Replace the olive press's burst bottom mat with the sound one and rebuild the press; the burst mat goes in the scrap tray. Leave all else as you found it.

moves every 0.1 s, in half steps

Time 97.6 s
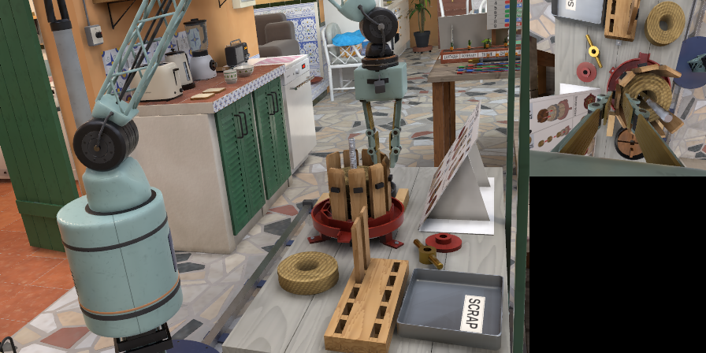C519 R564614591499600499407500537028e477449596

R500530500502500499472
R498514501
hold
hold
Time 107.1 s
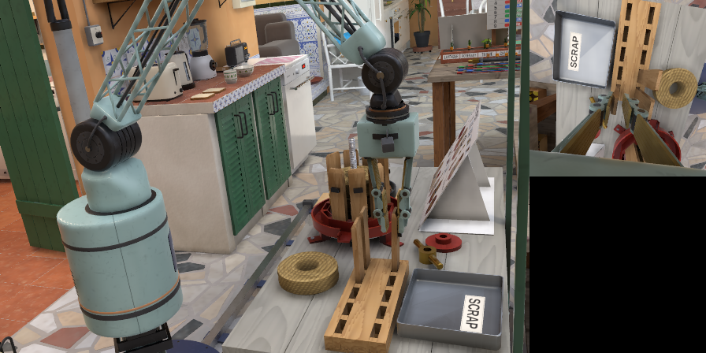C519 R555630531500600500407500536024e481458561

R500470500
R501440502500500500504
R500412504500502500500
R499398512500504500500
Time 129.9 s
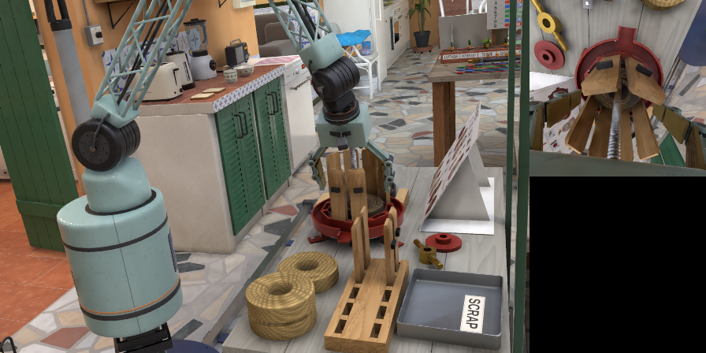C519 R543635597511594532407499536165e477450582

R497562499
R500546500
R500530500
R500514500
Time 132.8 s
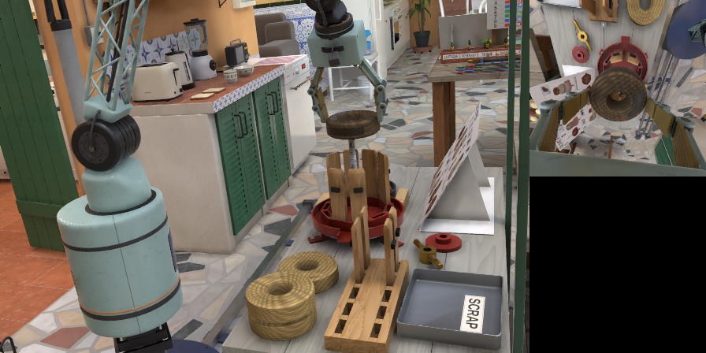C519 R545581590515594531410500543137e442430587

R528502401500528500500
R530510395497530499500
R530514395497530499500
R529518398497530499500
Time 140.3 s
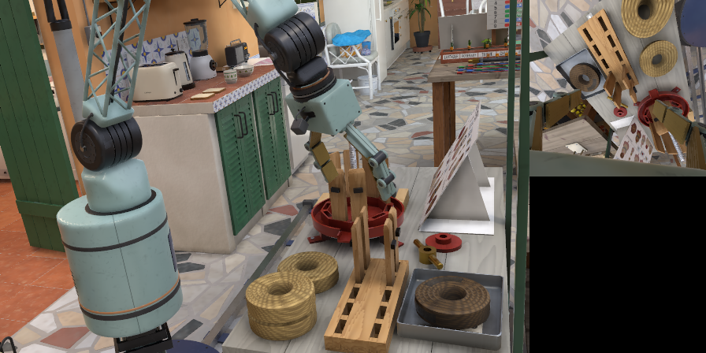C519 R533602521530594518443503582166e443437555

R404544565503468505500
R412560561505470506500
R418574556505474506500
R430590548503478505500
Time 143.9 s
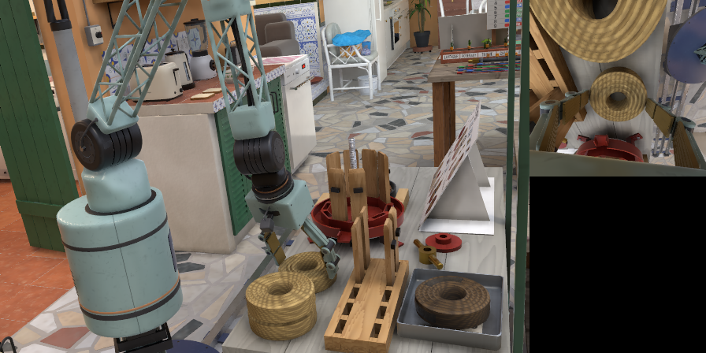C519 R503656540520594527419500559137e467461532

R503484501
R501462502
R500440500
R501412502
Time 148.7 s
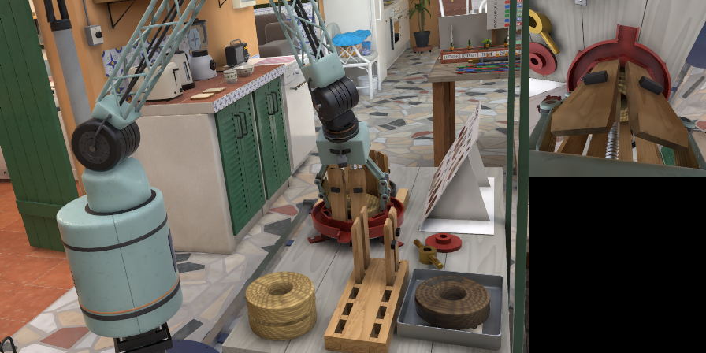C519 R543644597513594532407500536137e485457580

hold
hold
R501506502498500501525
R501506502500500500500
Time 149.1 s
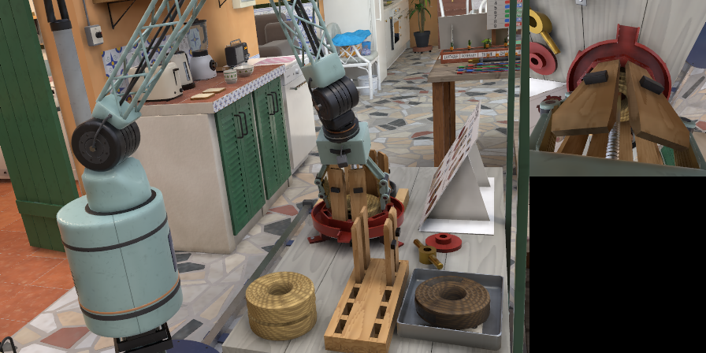C519 R543644597512594532407500536139e485457580

R501504502
hold
hold
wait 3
R498498501
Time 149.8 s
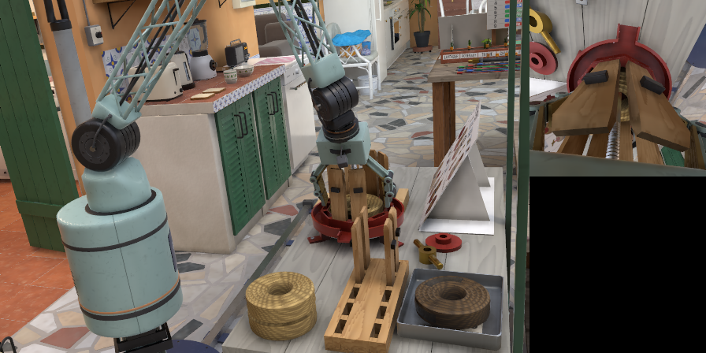C519 R543644597513594532407500536162e485457580

R498474501
R500442500
R500412500
R500398500
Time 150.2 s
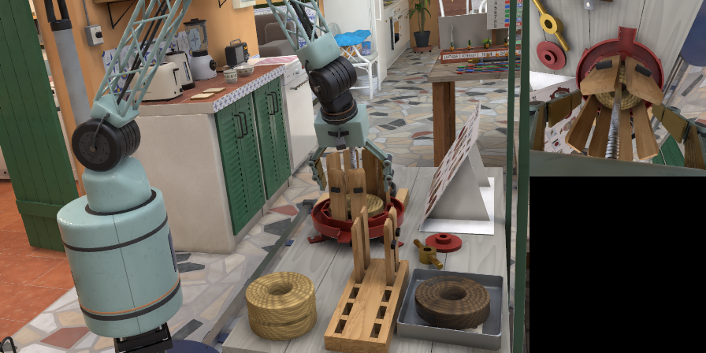C519 R543629597513594532407501536162e476449582

R498392501
R500400500501500502503
R500420500
R498442496
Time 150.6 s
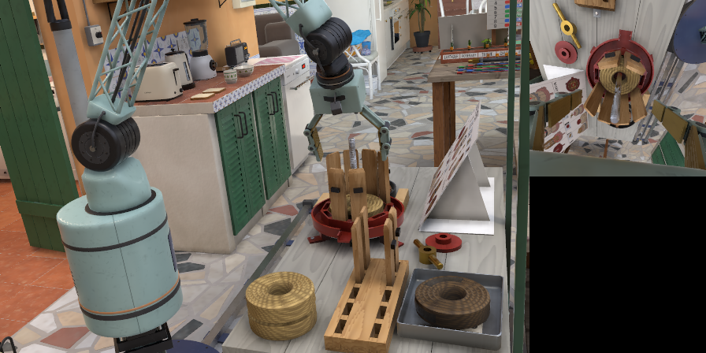C519 R543609597513594531407501537165e460439586

R489466476499498503500
R473486451497498504500
R455498422494500505500
R443502401491500504500
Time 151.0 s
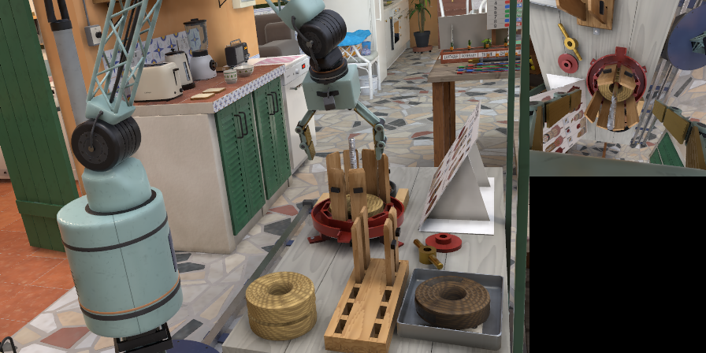C519 R536606584511595528407500536165e453436583

R436504391489500505500
R435510389487500506500
R435514389486500509500
R435514389485500509500
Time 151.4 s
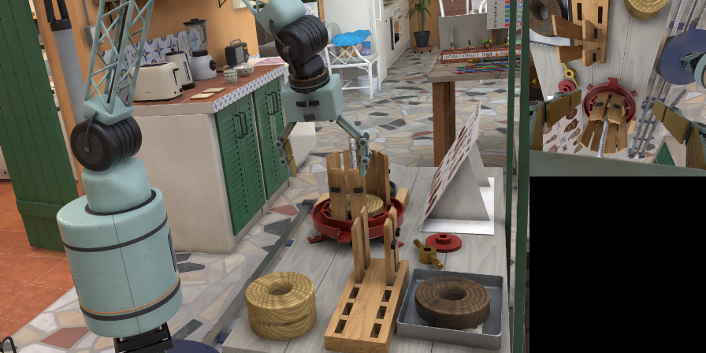C519 R522608560509597522407501536165e447434573

R435518389484500508500
R436520391484500508500
R436524391484500508500
R436530391483500510500
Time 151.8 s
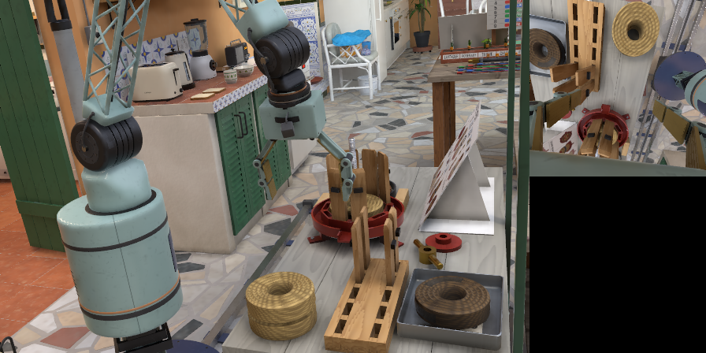C519 R508613535507599514407501536165e443435564

R436534391483500510500
R440538396484500508500
R439546398484500508500
R441556402484500508500
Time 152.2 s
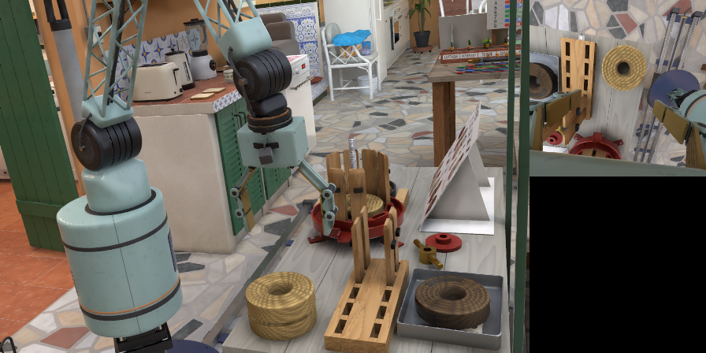C519 R494622512503600507407500536165e442438551

R453568418486500507500
R463570440487500506500
R479562464489500505500
R491544485
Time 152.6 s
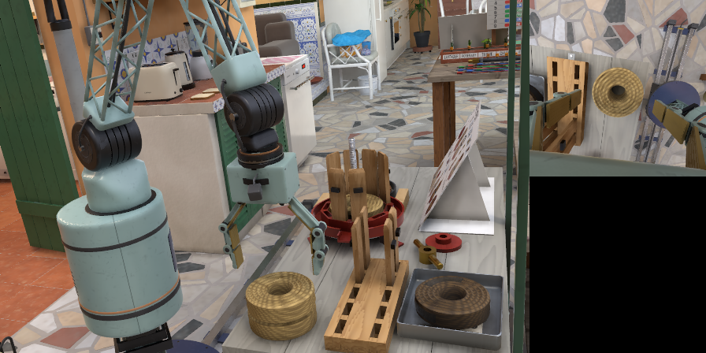C519 R488636501501600502407500536165e447446538

R498522496
hold
R500500500
R500502500
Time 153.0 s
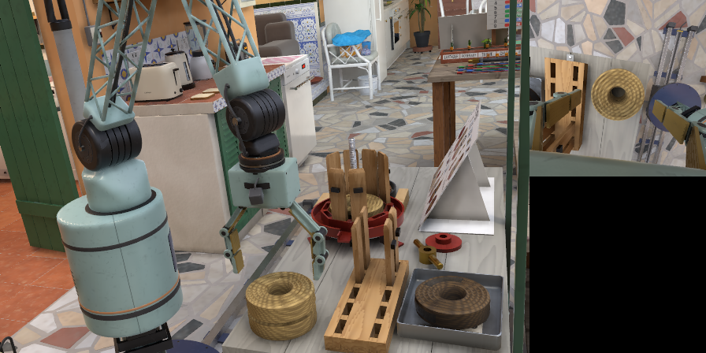C519 R488637501500600500407500536165e449447537

hold
hold
R500522500
R499548498
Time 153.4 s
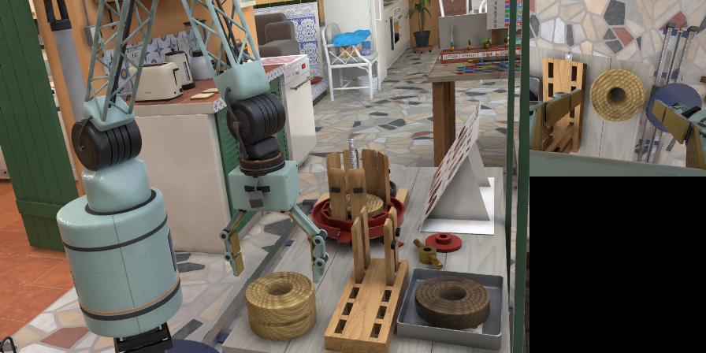C519 R488641501500600500407500536165e450448536

R499566498
R498566501
R500560500
R500552500
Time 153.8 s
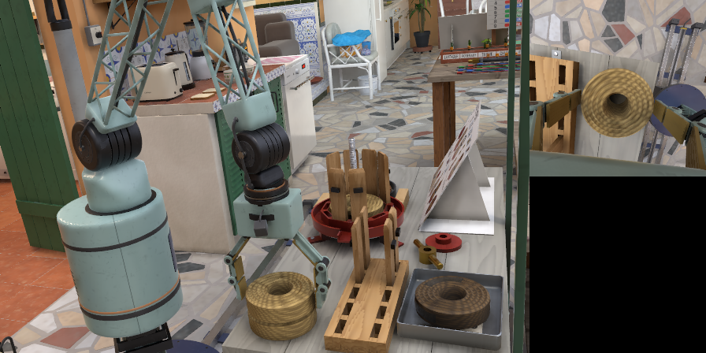C519 R488655501500600501407499536165e459458528

R500538500
R500526500
R498514501
hold
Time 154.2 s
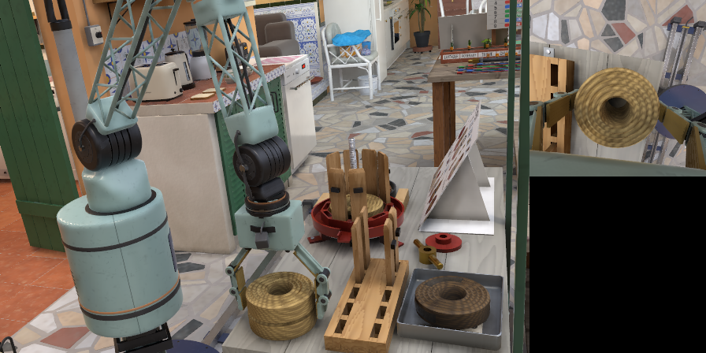C519 R487660501500600500407500536165e463462525

hold
hold
R502500499500500500463
hold
hold
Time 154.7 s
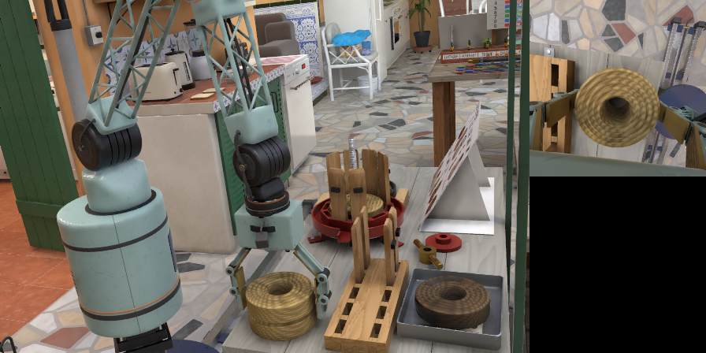C519 R488660501500600500407500536165e463462525

hold
hold
hold
hold
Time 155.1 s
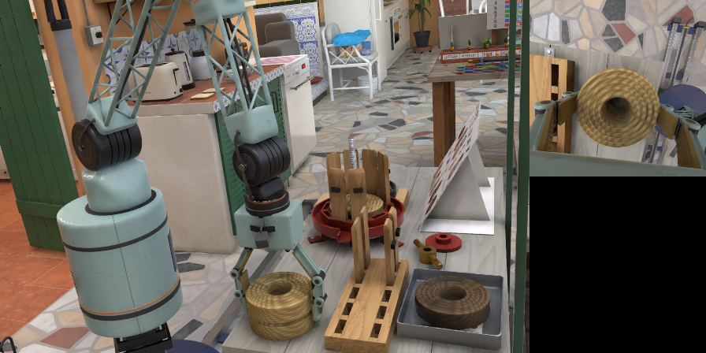C519 R488660501500600500407500536145e462462525

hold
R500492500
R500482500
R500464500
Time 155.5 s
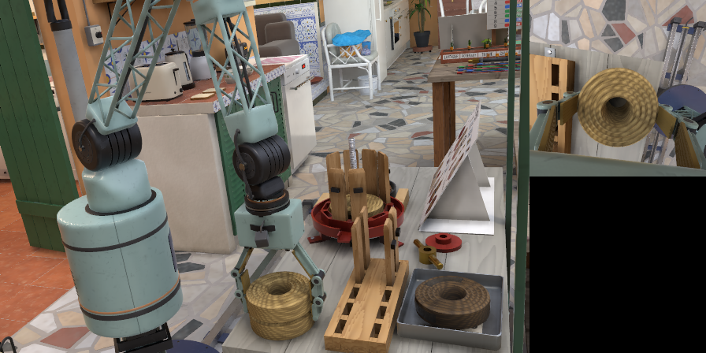C519 R488659501500600500407500536141e462462525

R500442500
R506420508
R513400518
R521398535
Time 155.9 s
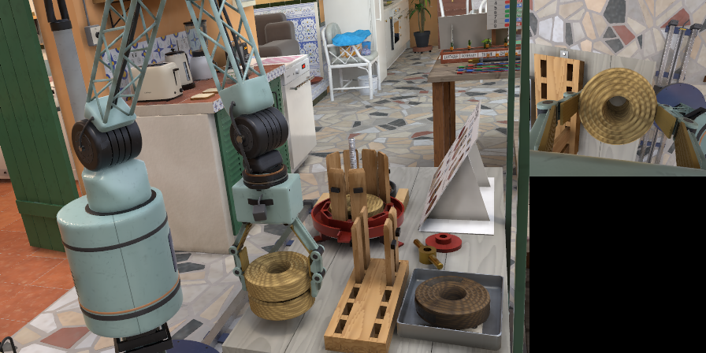C519 R489643503500600500407500536143e453450536

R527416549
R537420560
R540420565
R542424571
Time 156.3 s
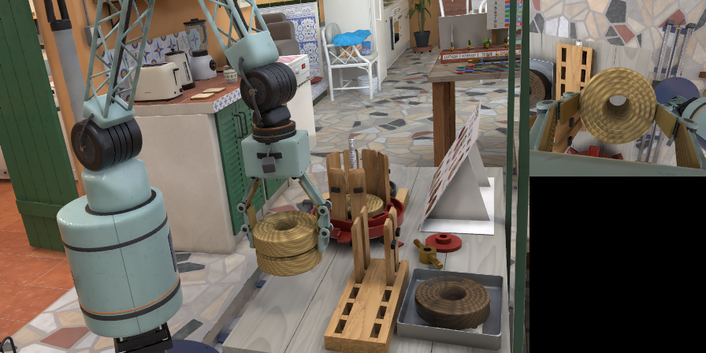C519 R496625515499600499407500536142e447440553

R545434572502500499500
R544434574
R546436575
R547440577
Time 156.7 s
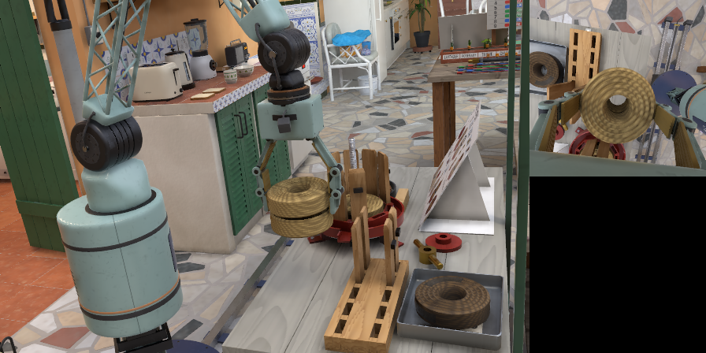C519 R505612532499600498407500536140e443434568

R546442580
R549442581
R549446581
R549450581
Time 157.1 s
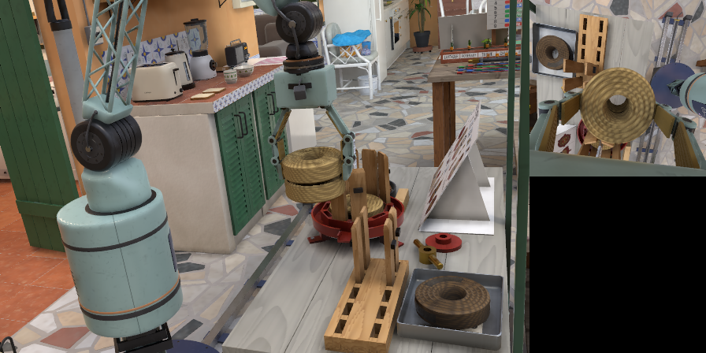C519 R516600549499600498407500536139e440430580

R549450581
R550452583
R551454584
R553456585
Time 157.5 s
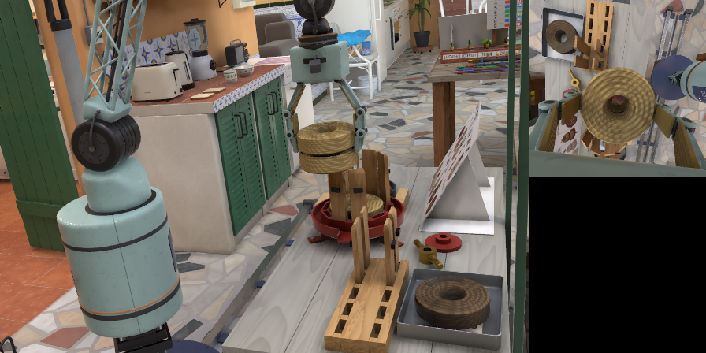C519 R526591568499600498407500536139e440429589

R553460585
R553464585
R553470585
R550480583
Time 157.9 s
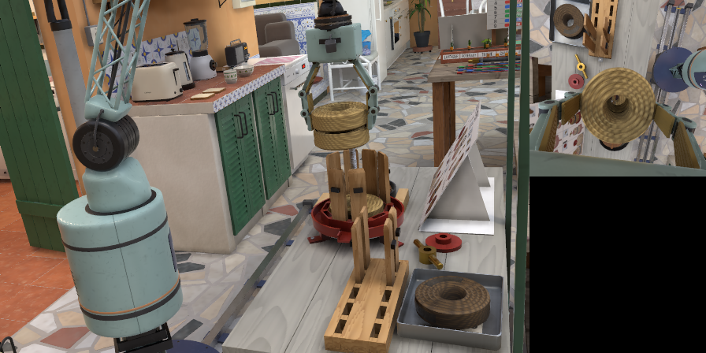C519 R537584586499600498407500536139e443430597

R543494573
R529508548
R516516525
R507510510
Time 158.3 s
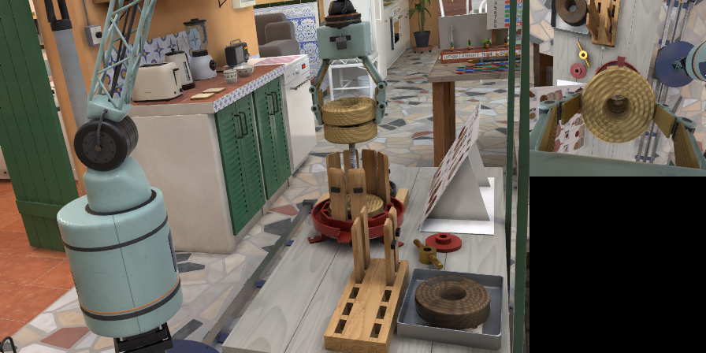C519 R544586598499600499407500536139e448432601

hold
hold
R502514499
R502538499
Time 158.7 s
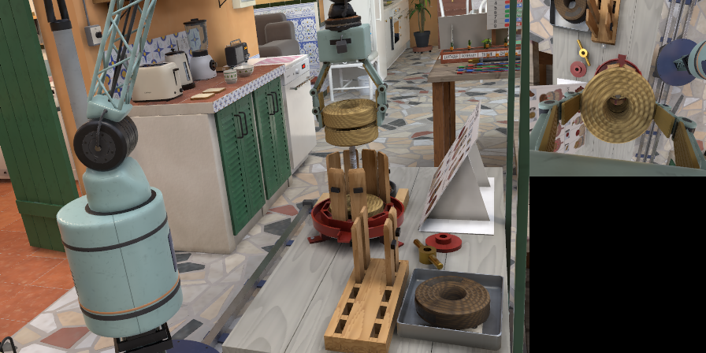C519 R544588598500600500407500536139e450433600

R502560499
R498570501
R500576500
R498574501
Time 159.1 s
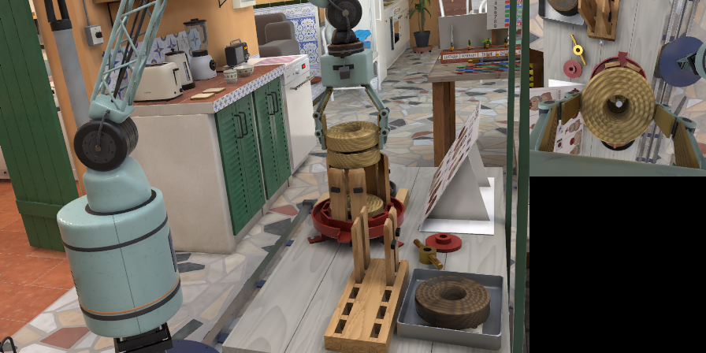C519 R545605598500600500407500536139e460438600

R497574499
R497574499
R500572500
R498568501
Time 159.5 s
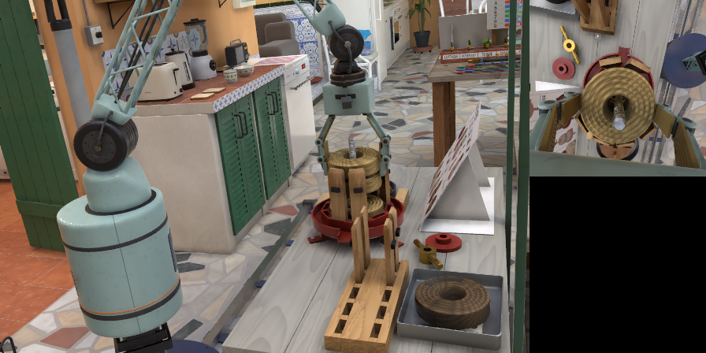C519 R544623598500600500407500536139e472445600

R500554500
R500536500
R498522501
R498518501
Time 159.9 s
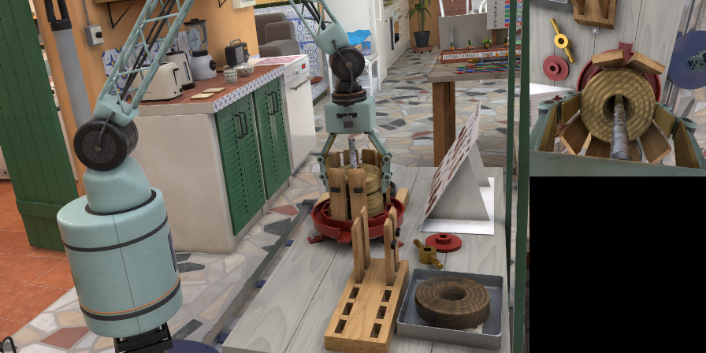C519 R545633598500600500407501536140e479450600

R498514501
hold
hold
hold
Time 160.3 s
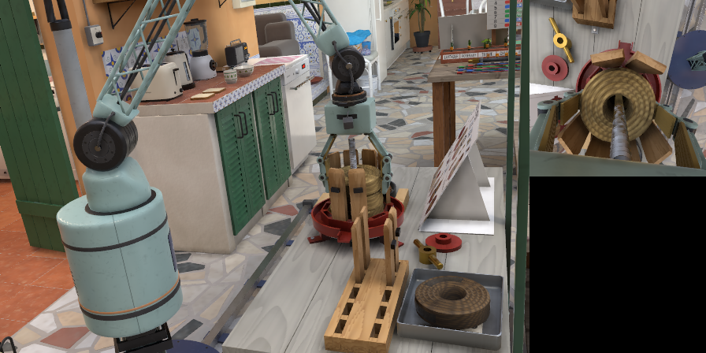C519 R544634598500600500407500536141e480451600

hold
hold
R500492500
hold
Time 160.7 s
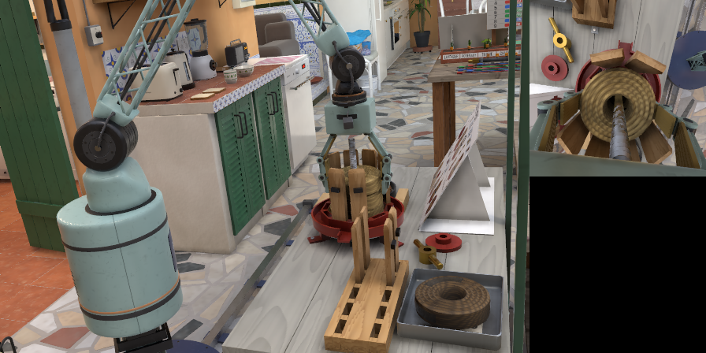C519 R544634598500600500407500536141e479450600

R500494500
hold
hold
R500494500
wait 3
R500494500
hold
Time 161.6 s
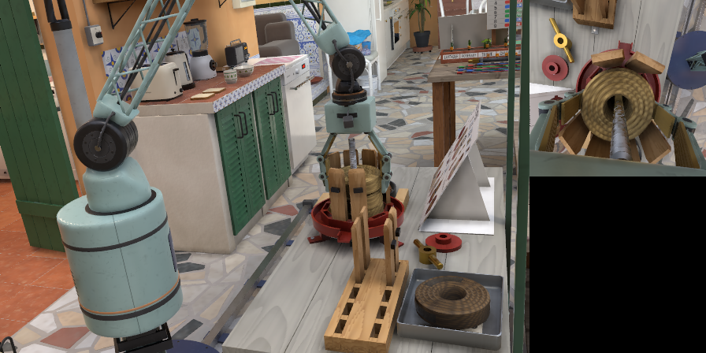C519 R544633598500600500407500536139e479450600

hold
hold
hold
R500502500500500500522
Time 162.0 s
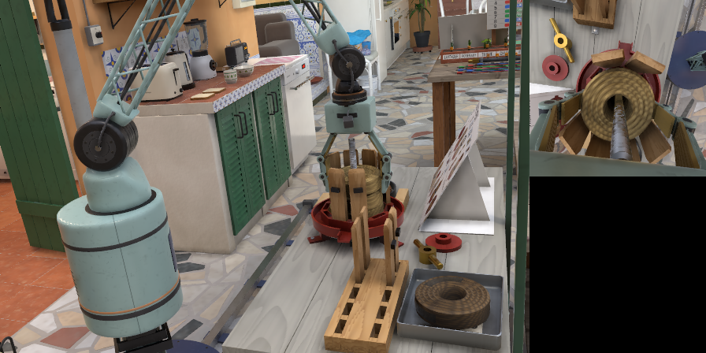C519 R544633598500600500407500536139e479450600

R499512498
R499516498
R498512501
R498504501
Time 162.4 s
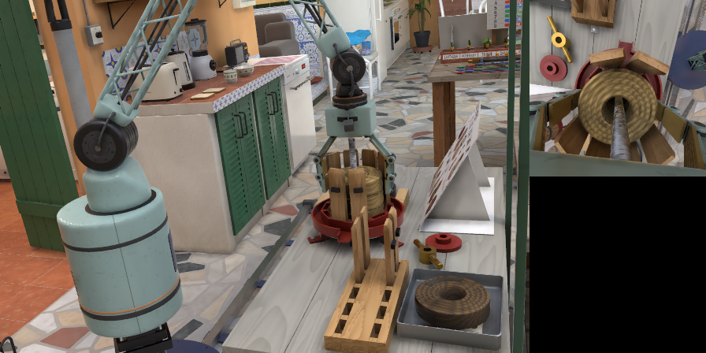C519 R544635598500600500407500536162e481451600

hold
hold
hold
R500490500
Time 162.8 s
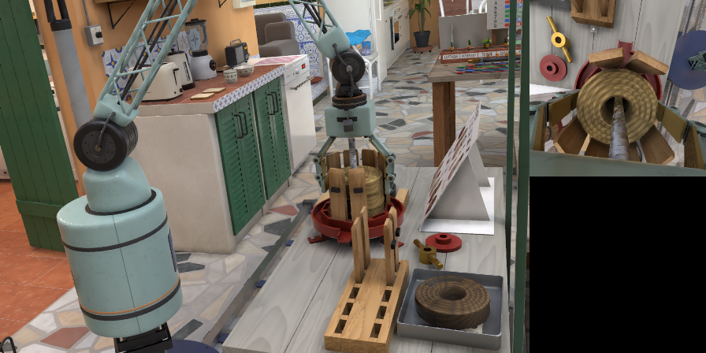C519 R544635598500600500407500536162e481451600

R500464500
R500436500
R500414500
R500402500500502500460
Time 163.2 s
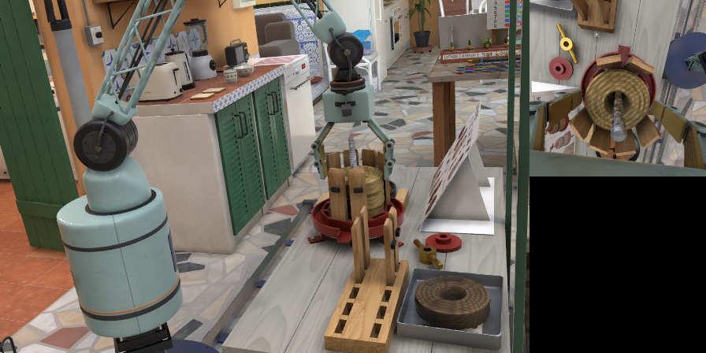C519 R544623598500600500407500536162e471445600

R500394500500502500460
R500394500501500502460
R502388495501498502460
R504384485499500503460
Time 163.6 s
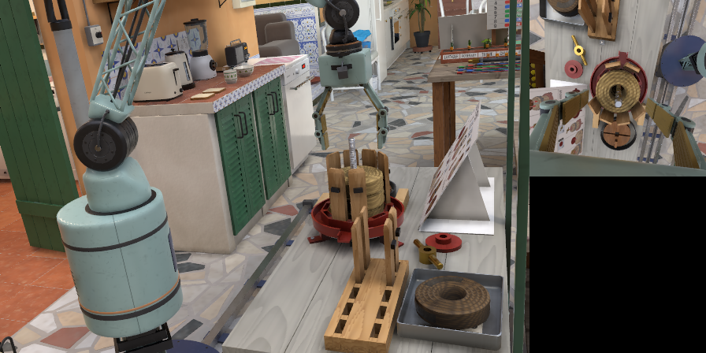C519 R544599598501600500407501536130e455435600

R505390469499500503460
R508410452502500504460
R510438436502500504460
R512468422499500503460
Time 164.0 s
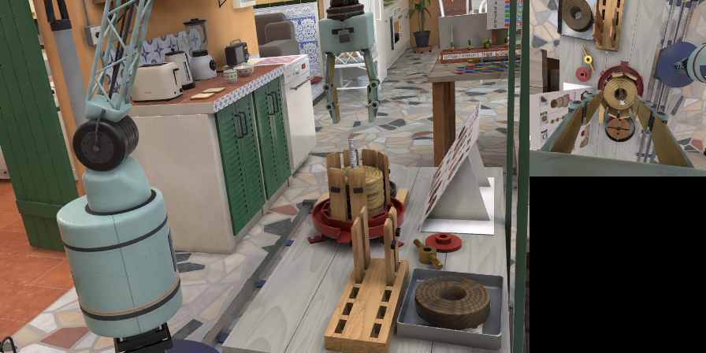C519 R546578588501600501407500536073e446431596

R515502405498500501469
R518528392
R517550390
R515564396
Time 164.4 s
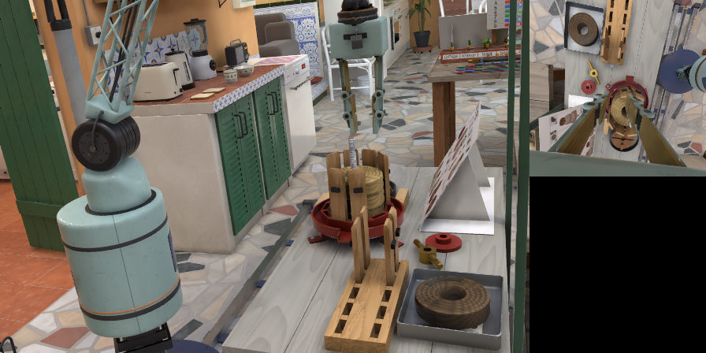C519 R549583566500600502407499536042e452435586

R514574398
R514580403
R512584408
R513586414
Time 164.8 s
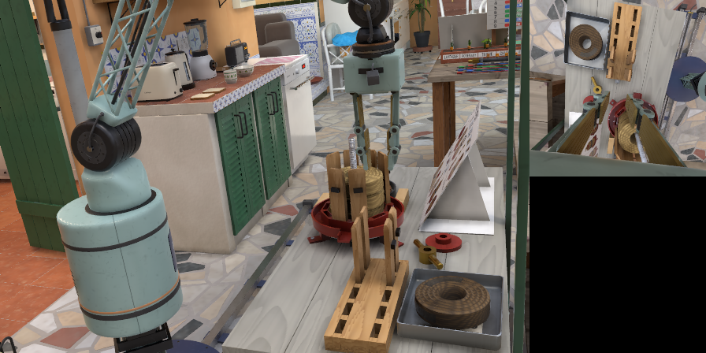C519 R553600545499600502407499536042e464443574

R510578427
R508568441
R506556462
R503550479
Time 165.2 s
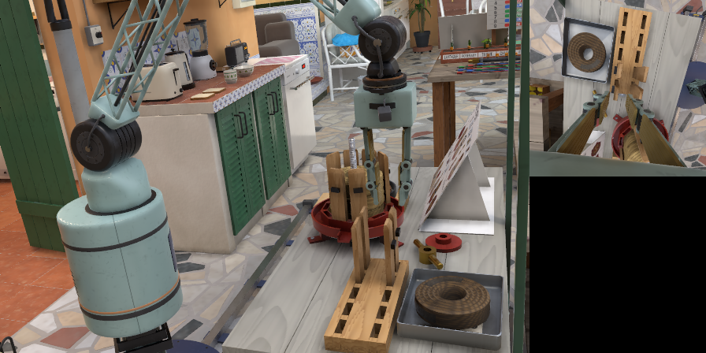C519 R555615532499600502407499536042e473452564

R501554493
R499556498
R500548500
R500532500497500499460
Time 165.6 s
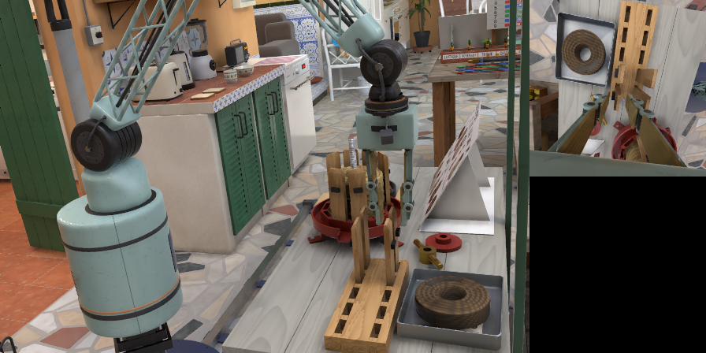C519 R555626531500600500407500536042e479457562

R500514500499500498460
R500504500500500500460
R498500501500500500460
hold
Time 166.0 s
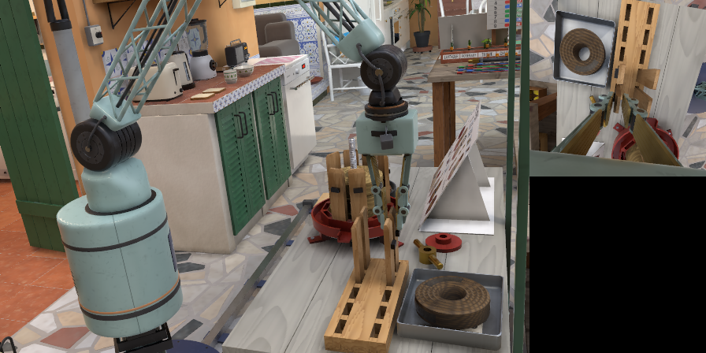C519 R555628531500600500407500536014e480457562

R500500500
hold
hold
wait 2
R500468500
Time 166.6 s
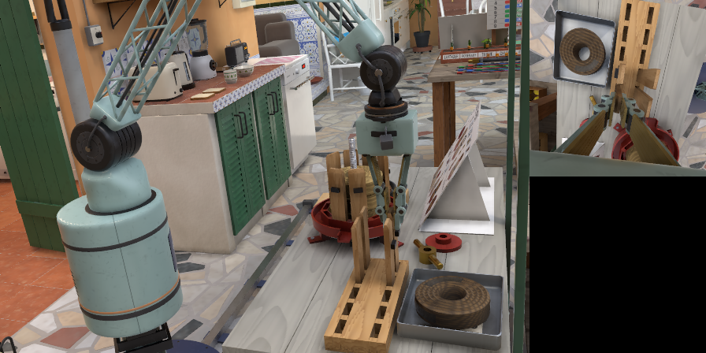C519 R555628531500600500407500536011e480457562

R501434502
R506408513503500501500
R516406525504500503500
R530414550509500505500
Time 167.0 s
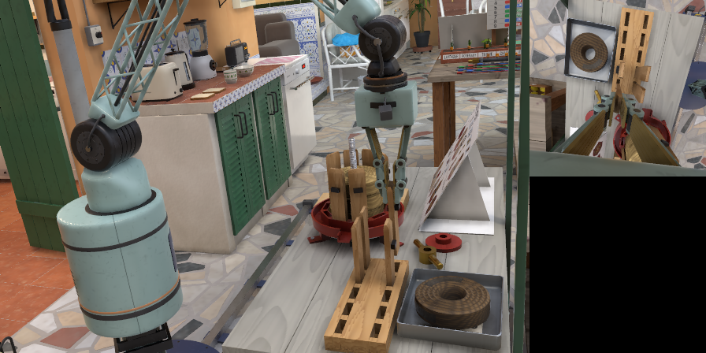C519 R556610534500600501407500536011e472450566

R544432574514500507500
R553458599519500507500
R555478613520498506500
R549502618522498505500
